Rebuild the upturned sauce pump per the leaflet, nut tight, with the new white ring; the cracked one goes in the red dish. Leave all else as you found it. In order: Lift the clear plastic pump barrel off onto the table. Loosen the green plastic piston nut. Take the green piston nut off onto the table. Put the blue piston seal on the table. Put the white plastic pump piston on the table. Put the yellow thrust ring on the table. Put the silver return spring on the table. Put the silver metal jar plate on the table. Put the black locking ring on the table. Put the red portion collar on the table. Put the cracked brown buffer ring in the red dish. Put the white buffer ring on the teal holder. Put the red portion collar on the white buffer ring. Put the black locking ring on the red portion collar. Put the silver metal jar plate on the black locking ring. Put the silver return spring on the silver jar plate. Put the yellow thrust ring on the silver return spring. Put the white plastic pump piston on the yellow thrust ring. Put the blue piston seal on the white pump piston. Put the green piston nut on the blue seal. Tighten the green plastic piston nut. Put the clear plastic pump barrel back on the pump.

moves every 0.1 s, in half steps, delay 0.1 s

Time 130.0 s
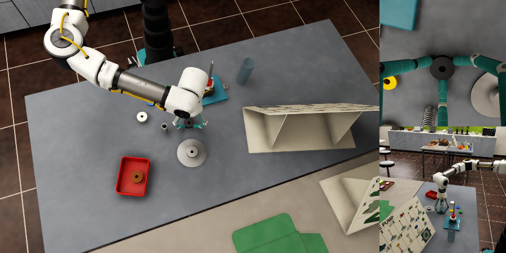C568 R507740350500600500505500400034t500476699i521512699m480512699e421654368

hold
R500484502
R500458502i485491495
R502422502
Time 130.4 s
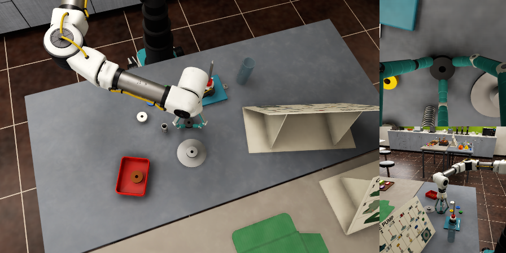C568 R507739350500600500505500400032t500477698i520511698m481512699e421654368

R500388502
R503368504
R503358506
R504358511e502434498
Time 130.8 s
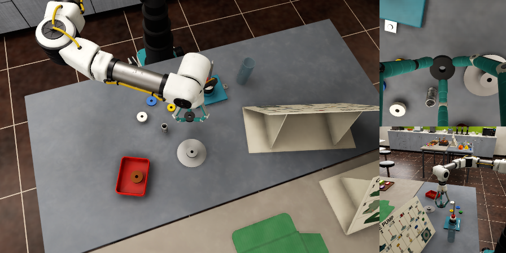C568 R508721350500600500505500400032t500477698i520512698m481512699e420646367

R507358517e508428501
R513360528e511434502
R519362541e523434504
R529378560
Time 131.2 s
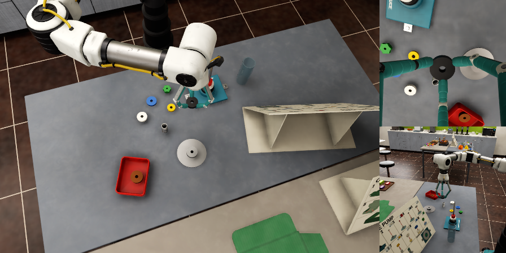C568 R509697353500600500505500400032t500477698i520512698m481512699e421634367

R539394581
R548424601
R557452616
R557482618i486490495m515489495
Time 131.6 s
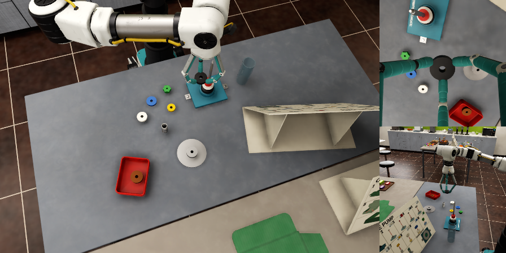C568 R515680366500600500505500400032t500477698i520512698m481512699e427625368

R554500612
R542518590
R527538560
R514540532
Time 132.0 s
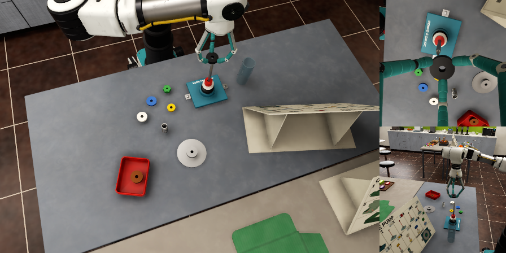C568 R524681384500600500506500400032t500477698i520511698m481511699e437624369

R506528513
hold
R501502504
hold
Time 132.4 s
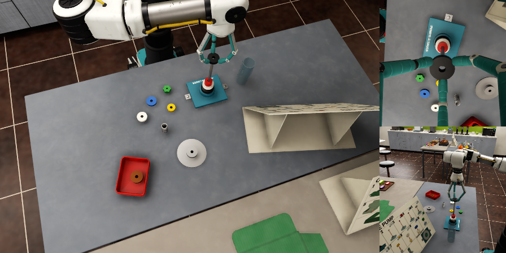C568 R525686386500600500505500400032t500477698i520511698m481511699e439626369

hold
R500508502
R500520500
R500530500
R500534502
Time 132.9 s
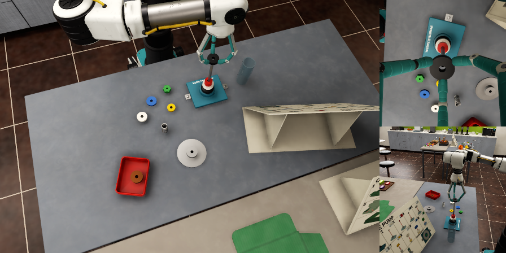C568 R525687386500600500506500400032t500477698i520511698m481511699e439627369

R500542502t500512497m514489495
R501552504
R502574502
R503594504
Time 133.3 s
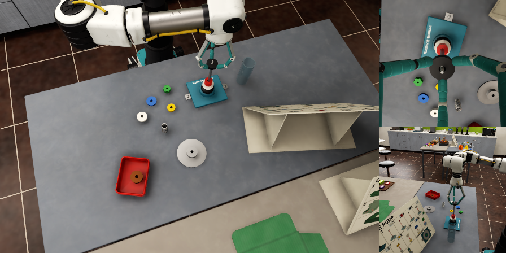C568 R525695386500600500505500400032t500476698i520511698m481511699e439631369

R500604502
R501600504e493546497
R501576504
R501552504t500509498i489493497m510492497
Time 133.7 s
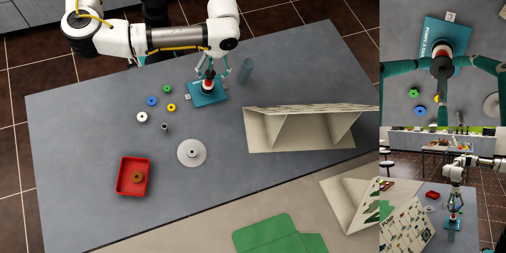C568 R525713386500600500505500400032t500476698i520511698m481511699e438641368

R500526502t500503499i496498499m504497499
R500512502t500499500i501500500m499500500
R500504502t500499500i501500500m499501500
Rt500499500i502501500m499501500
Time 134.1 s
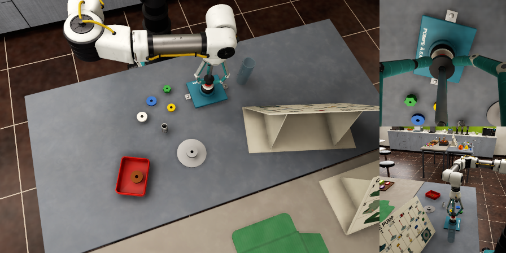C568 R525718386500600500505500400035t500475699i521512699m480511699e438642368

Rt500498500i502501500m498501500
Rt500494500i505503500m494503500
Rt500491500i507505500m491505500
Ri506504500
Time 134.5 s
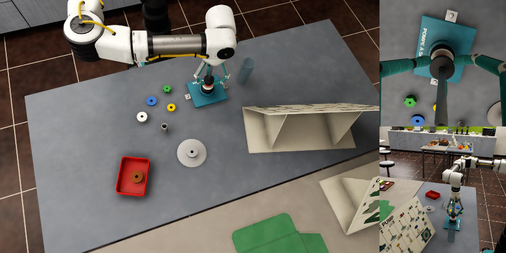C568 R525719386500600500505500400042t500472699i524513699m477513699e438643368

Rt500497501i504503501
R500492502
R500470502
R500442502
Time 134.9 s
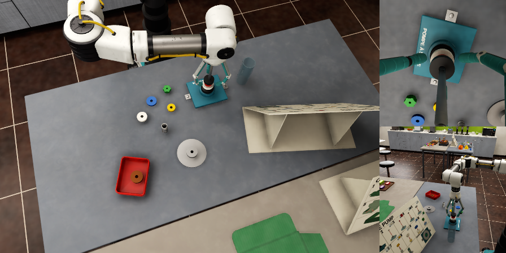C568 R525719386500600500505500400057t500465699i530518700m470517699e438643368

R503406504
R501380504t500499500i501500500m499501500
R503362504
R500360502
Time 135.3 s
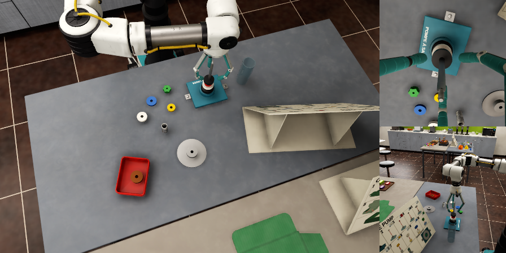C568 R525705386500600500505500400057t500465700i531518700m470517699e438636368

R499370496
R495388483
R489422451
R481456418
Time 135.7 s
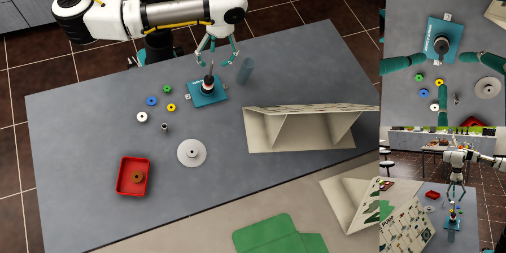C568 R525683385500600500506500400059t500464700i531518700m469518699e439625369

R474482389
R472496375
R471508369
R470516367
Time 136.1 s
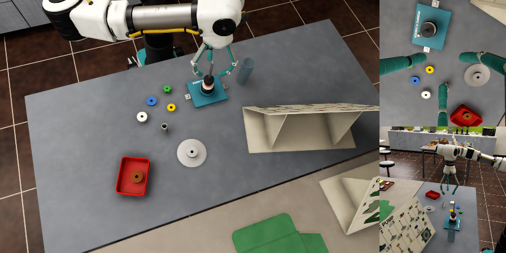C568 R521678368500600501505501400059t500464700i531518700m469518699e434624369

R471528369
R471540371
R473556381
R474572389
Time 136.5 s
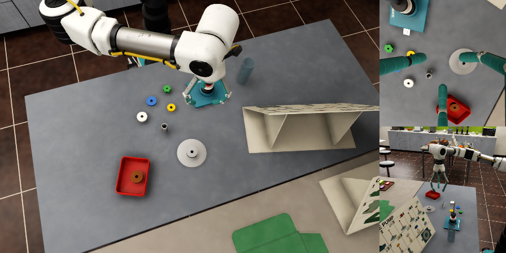C568 R516682345500600501506501400059t500464700i531518700m469518699e432626368

R477590405
R482606420
R486620442
R491628459
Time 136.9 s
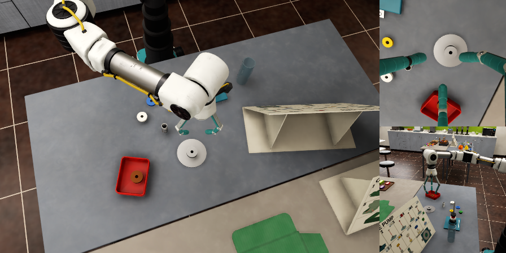C568 R512697327500600501505501400059t500464700i531518700m469518699e434633368

R496632476
R498632490
R500616498
R500590502
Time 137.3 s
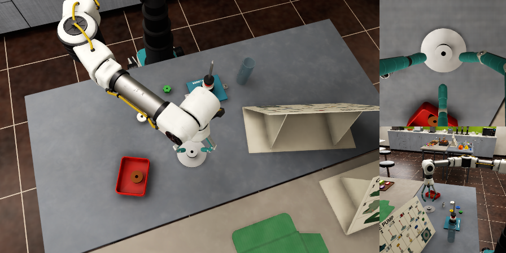C568 R511720320500600501506501400059t500464700i531518700m469518699e435644368

R501552504
hold
R501504504
hold
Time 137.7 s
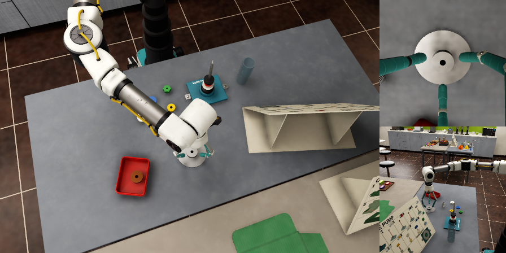C568 R511732320500600501506501400059t500464700i531518700m469518699e436650368

hold
R501514504
R501530504
R501536504
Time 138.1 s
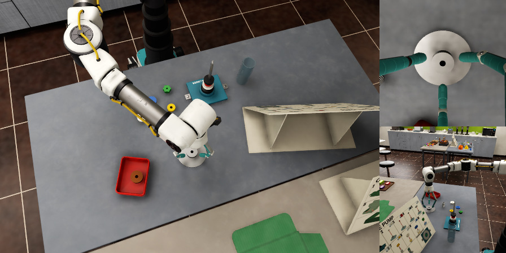C568 R511734320500600500505500400059t500464700i531518700m469518699e435651368

R500530502t500503500i497499500m502499500
R500518502t500509500i492496500m507496500
Rt500512500i489494500m510494500
Rt500512500i489494500m510494500
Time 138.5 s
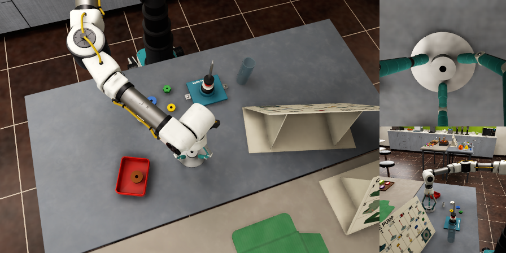C568 R511739320500600501505501400047t500471700i526515700m473516699e436653369

R501498504t500505500i495497500m508495500
Rt500500499i500500499m504498500
Rt500506498i493495497m505497498
Rt500511497i486491495m511493496
Rt500512497i486491496m511493496
R501484504
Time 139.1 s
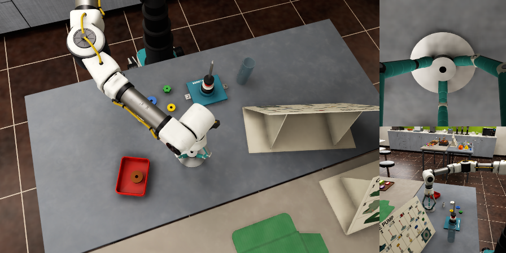C568 R511739320500600500505500400034t500477699i521513699m480512699e436654369

R500458502i487491496
R500422502m511493496
R502390502i487490496m512492496
R501370506
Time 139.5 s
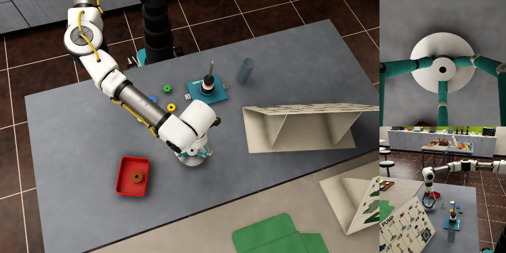C568 R511732320500600500506500400034t500477699i520513699m480512699e435651368

R504362510t500513497i485489495m514491495
R503360520t500514496i483488494m516490494e498430498
R508362531t500515496i482488494
R510368547
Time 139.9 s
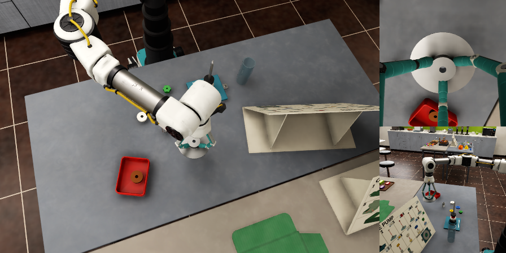C568 R511709322500600500506500400033t500477699i520513699m481512699e434640367

R516378566
R519392584
R522406600
R524422614
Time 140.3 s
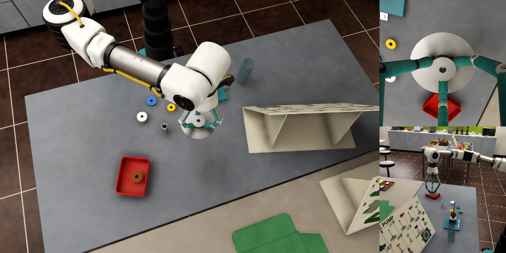C568 R514689333500600500506500400033t500477699i520513699m481512699e432630368

R526438623
R529456631
R529468633
R530480637
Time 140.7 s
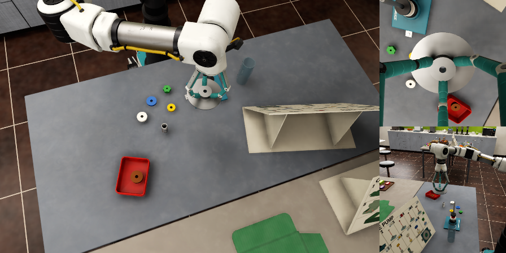C568 R518679353500600500506500400033t500477699i520513699m481512699e432624369

R530490637
R529498631
R527506619e527498503
R521520594
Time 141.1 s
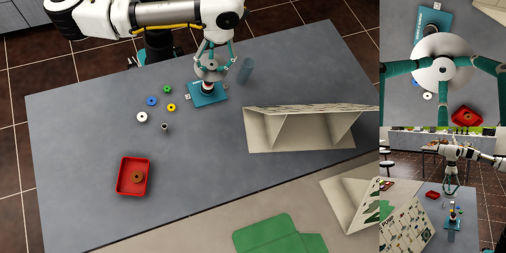C568 R523678376500600500506500400033t500477699i520513699m481512699e436623369

R513536563i483487494m516489494
R506540532
hold
R501510506
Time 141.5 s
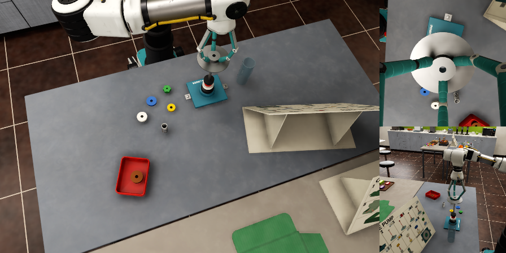C568 R525684386500600500506500400033t500477699i521512699m481512699e439625370

hold
hold
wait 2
Rm515488494
R500502502
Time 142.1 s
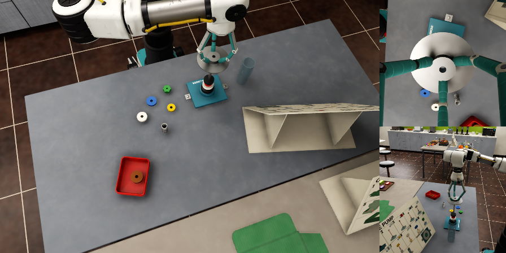C568 R525684386500600500506500400033t500477699i521512699m481512699e439626369

R500512502
R500524502
R500530502
R500534502
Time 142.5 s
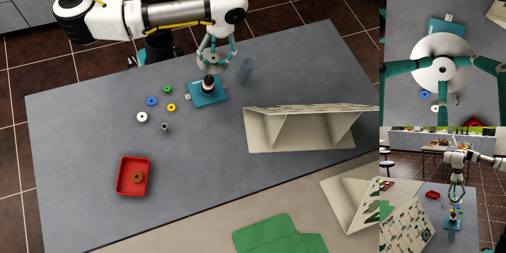C568 R525687386500600500506500400033t500477699i520512699m481511699e439627369

R500540502
R501554504
R501576504
R500590502
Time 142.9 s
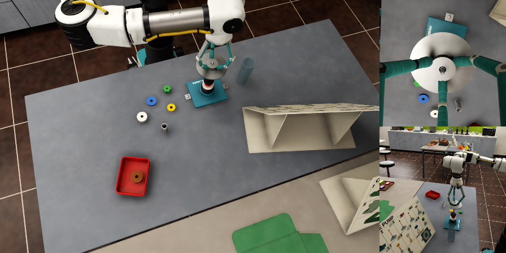C568 R525695386500600500505500400033t500477699i520512699m481511699e439631369

R500594502
R500580502
R501558504
R501536504t500507498i491494497m508494497
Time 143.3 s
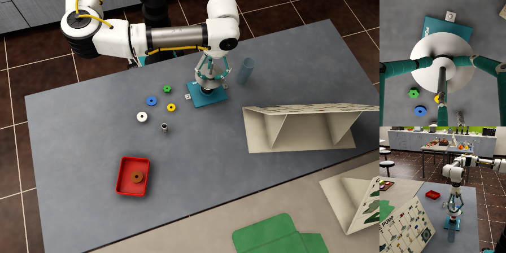C568 R525711386500600501505501400033t500477699i520512699m481511699e438639368

Rt500501500i499500500m500500501
R500506502t500499500i501500500m499500500
Rt500499500i501501500m499501500
Rt500498500i502501500m499501500
Rt500498500i502501500m498501500
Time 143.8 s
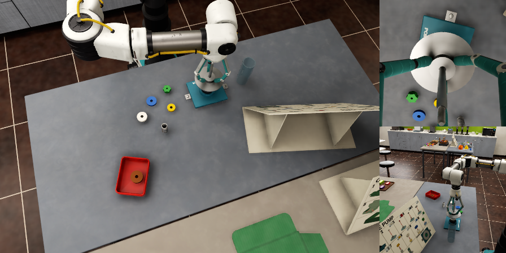C568 R525714386500600500505500400038t500474700i522514700m479512699e438641368

Rt500492500i507503500m493504500
Rt500491500i508504500m491505500
hold
hold
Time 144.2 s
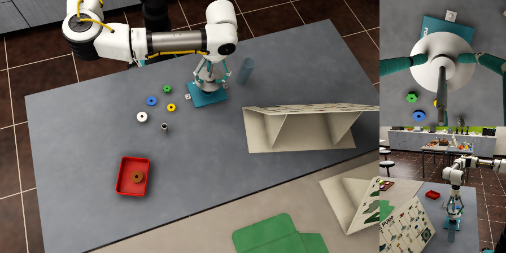C568 R525715386500600500505500400055t500466700i530517700m471517699e438641368

R501474504
R501444504
R503408504
R503384504t500503500i497498500m502499500e503438504
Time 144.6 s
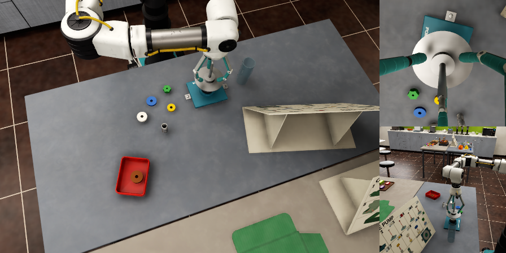C568 R525709386500600500505500400058t500464700i531518700m469518699e438640368

R501370504t500505500i495497500m504497500
R500366502t500505500
R491382494t500505500i495497500m504498500
R480404481t500502500i498499500m502499500
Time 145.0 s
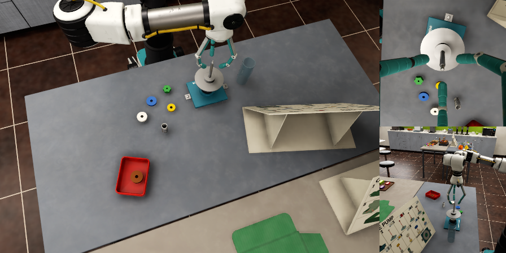C568 R525688386500600500506500400048t500470700i526515700m473515699e439629369

R457438455t500506499i492496498m507496499
R437466432t500502500i499499500m502499500
R420490415t500504499i495497499m504498499
R411502408t500498501i503501501m499501501
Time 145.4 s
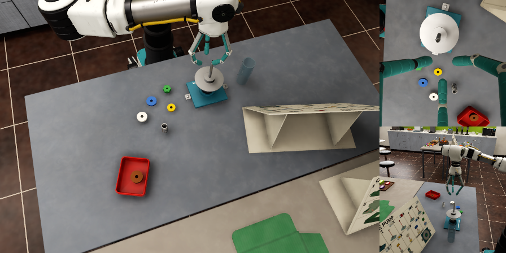C568 R517678377500600500506500400038t500474699i521512699m478513699e432623369

R410514406
R410526406
R415542409i501501500e419526504
R420556415e422526508
